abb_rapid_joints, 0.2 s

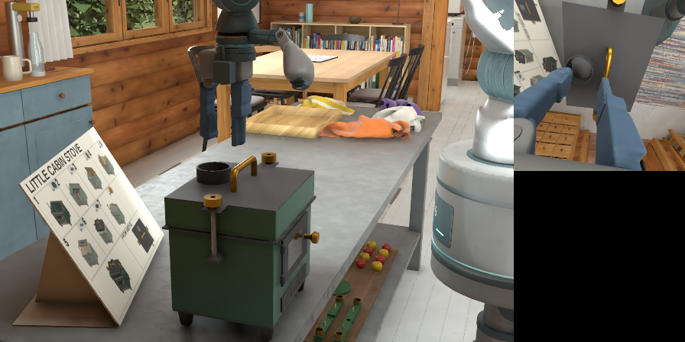R joints -21 31 91 0 58 -43, 576 212 324, 0 0 -100, -90 44 0, 44. Torso joints 241. Base. Camera 479 1291 590, 5 -96 -29, -100 -5 0
MoveAbsJ [-21.3,30.9,91.1,-0.2,57.6,-42.7], vmax, fine, tool0;
g_MoveTo 43.9;
Set_torso [240.8];
Set_base [0.0,0.0,0.0];

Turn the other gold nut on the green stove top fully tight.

MoveAbsJ [-23.2,32.9,87.6,-0.1,59.1,-70.4], vmax, fine, tool0;
Set_base [0.1,0.0,0.0];
